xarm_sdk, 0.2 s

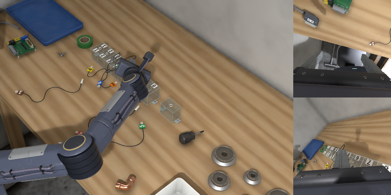R 692 -261 115, 69 62 -37, 44 -77 -45, 0. L 409 180 150, 0 0 -100, 0 -100 0, 110. Camera -227 -1017 1191, 55 41 -72, 61 -79 2
right.set_servo_cartesian([692.4, -261.5, 115.4, -129.2, -54.1, -14.9])
right.set_gripper_position(0)
left.set_servo_cartesian([409.3, 179.9, 150.5, -179.9, 0.1, 0.0])
left.set_gripper_position(850)

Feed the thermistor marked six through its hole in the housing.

right.set_servo_cartesian([693.5, -263.1, 113.3, -129.2, -54.1, -14.9])
right.set_gripper_position(10)
left.set_servo_cartesian([409.3, 180.0, 150.4, -179.9, 0.1, 0.0])
